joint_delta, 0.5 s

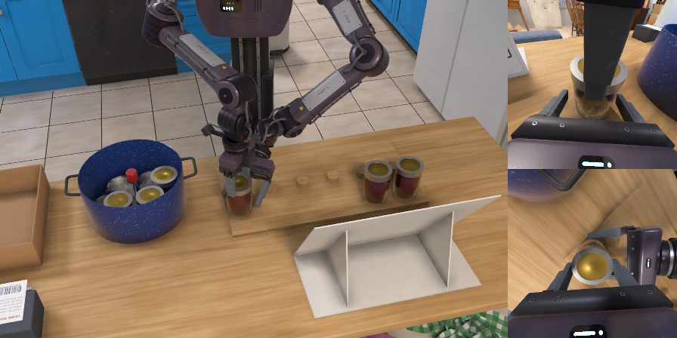R joints 88 -4 -109 48 -74 11 77, 575 9 115, 0 0 -100, -92 39 0, 73. L joints 59 29 -117 91 32 -44 -104, 565 14 51, 84 -30 -44, -33 -94 0, 90. Torso joints 849. Base. Camera 1666 139 1115, -75 -6 -66, -6 100 -3

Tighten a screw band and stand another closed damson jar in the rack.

R676536419627510657491490 L515596441648609448422490 T504 B500500500
